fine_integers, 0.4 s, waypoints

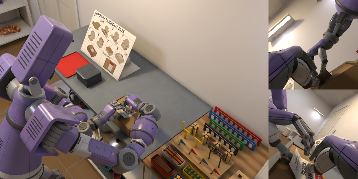R 502 -70 87, 3 51 -86, 5 86 51, 12, tips 19 34 125, 21 60 125, 4 60 125, -13 61 122. L 452 -82 97, 86 4 -50, -50 -2 -87, 24, tips 15 -25 125, 21 -64 125, 5 -64 126, -12 -65 121. Base. Camera -172 -927 1272, 46 55 -69, 77 -63 1
50233,-7028,8732,816,30145,8188,1160,1901,3359,12465,2075,6011,12533,399,6026,12518,-1273,6082,12155,45164,-8226,9722,-16133,15406,-8855,2428,1487,-2502,12502,2060,-6428,12521,454,-6433,12557,-1246,-6522,12110,0,0,0

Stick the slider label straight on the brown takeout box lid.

50156,-7196,7924,832,30195,8083,3481,1413,1079,12644,2073,6083,12589,377,6017,12547,-1274,6076,12158,41171,-8460,10340,-16122,15421,-8873,2061,1406,-2924,12408,2057,-6435,12520,456,-6440,12555,-1300,-6586,12099,-6,-16,0
